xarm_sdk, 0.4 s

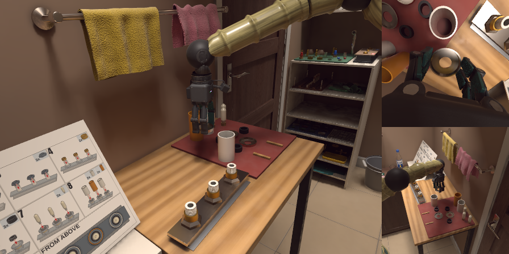R 833 -110 976, 0 -1 -100, -20 98 -1, 65. Camera 444 556 1315, 50 -76 -41, -85 -53 -6
arm.set_servo_cartesian([832.9, -110.3, 976.1, -179.7, 0.0, -168.6])
arm.set_gripper_position(496)

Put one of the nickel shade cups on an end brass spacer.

arm.set_servo_cartesian([796.0, -21.9, 1001.0, -179.7, -0.2, -168.6])
arm.set_gripper_position(419)
